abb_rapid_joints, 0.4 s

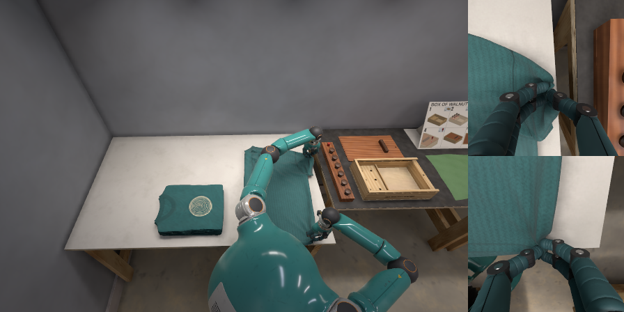R joints 102 32 -72 116 -98 93 -40, 348 32 39, 0 1 -100, 83 -56 0, 0, tips 0 -13 143, 12 -1 145, -12 -2 144. L joints 97 61 -63 51 -100 82 -30, 691 411 78, 20 8 -98, 74 -66 10, 0, tips 0 7 145, 12 -4 146, -12 -4 146. Torso joints 404. Base. Camera -247 -117 1201, 37 53 -76, 82 -58 -1
T_ROB_R: MoveAbsJ [102.3,31.7,-71.7,116.5,-97.6,92.7,-40.1], vmax, fine, tool0;
T_ROB_R: g_MoveTo 0.0;
T_ROB_R: Set_thumb [0.0,-13.0,142.9];
T_ROB_R: Set_index [11.5,-0.9,144.5];
T_ROB_R: Set_middle [-11.5,-1.6,144.5];
T_ROB_L: MoveAbsJ [97.3,61.4,-62.9,50.8,-100.2,81.6,-29.7], vmax, fine, tool0;
T_ROB_L: g_MoveTo 0.0;
T_ROB_L: Set_thumb [0.0,7.5,145.0];
T_ROB_L: Set_index [11.5,-3.7,146.1];
T_ROB_L: Set_middle [-11.5,-4.3,146.2];
Set_torso [403.5];
Set_base [0.0,0.0,0.0];

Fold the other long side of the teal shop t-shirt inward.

T_ROB_R: MoveAbsJ [103.4,30.0,-71.2,117.0,-96.7,93.5,-37.2], vmax, fine, tool0;
T_ROB_R: Set_thumb [0.0,12.6,128.1];
T_ROB_R: Set_index [11.5,-21.6,131.3];
T_ROB_R: Set_middle [-11.5,-21.5,131.7];
T_ROB_L: MoveAbsJ [96.6,69.3,-61.8,59.6,-97.6,86.9,-27.4], vmax, fine, tool0;
T_ROB_L: Set_thumb [0.0,-24.1,124.2];
T_ROB_L: Set_index [11.5,21.5,131.3];
T_ROB_L: Set_middle [-11.5,19.7,132.2];
